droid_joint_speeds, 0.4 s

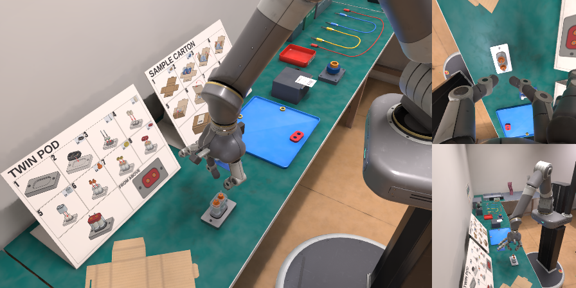R joints -36 32 -22 124 16 30 19, 486 117 142, 3 -2 -100, 87 -50 4, 22, tips 0 -24 176, 30 125 156, 0 21 178, -30 125 157. Torso joints 817. Camera 289 750 880, 23 -69 -68, -95 -31 -1

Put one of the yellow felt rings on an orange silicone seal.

[0.05, -0.06, -0.02, 0.02, -0.04, 0.02, -0.06, 0.91, 0.000, 0.007, -0.001, 0.000, -0.006, 0.006, 0.000, -0.010, -0.002, 0.000, -0.002, 0.002, 0.000]
